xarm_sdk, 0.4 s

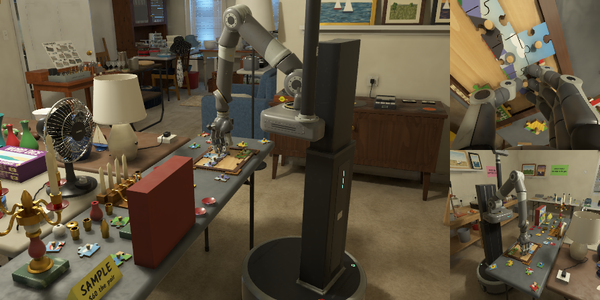R 491 4 38, 4 -2 -100, 98 -21 5, 9, tips 0 -17 176, 30 13 177, 0 16 178, -30 13 177. Base. Camera -743 1473 722, 60 -72 -34, -77 -63 -2
arm.set_servo_cartesian([491.3, 4.1, 38.0, 177.2, 0.7, 77.6])
arm.set_gripper_position(50)
arm.move_thumb(0.0, -16.5, 175.6)
arm.move_index(30.3, 13.0, 177.0)
arm.move_middle(0.0, 15.7, 178.1)
arm.move_ring(-30.3, 13.0, 177.1)
base.move(0.0, 0.0, 0.0)

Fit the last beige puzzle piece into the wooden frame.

arm.set_servo_cartesian([491.3, 4.2, 37.6, 177.3, 0.7, 77.6])
arm.set_gripper_position(120)
arm.move_thumb(0.0, -23.9, 175.6)
arm.move_index(30.3, 21.0, 178.0)
arm.move_middle(0.0, 21.4, 178.1)
arm.move_ring(-30.3, 21.1, 178.1)
